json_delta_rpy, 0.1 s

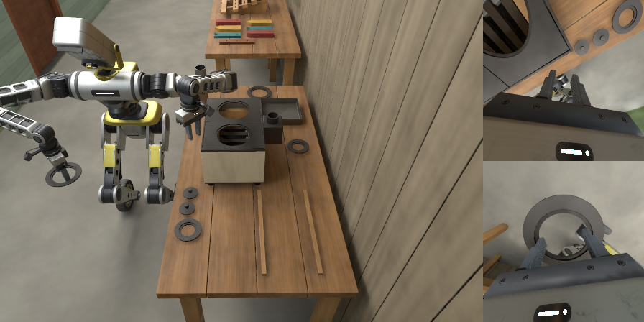R 357 -165 64, 0 0 -100, -71 -71 0, 71. L 330 398 257, 1 0 -100, 74 -68 1, 30. Base. Camera 1351 604 1065, -73 -2 -68, -2 100 -1

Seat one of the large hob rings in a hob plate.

{"right": {"grip": 0.68}}
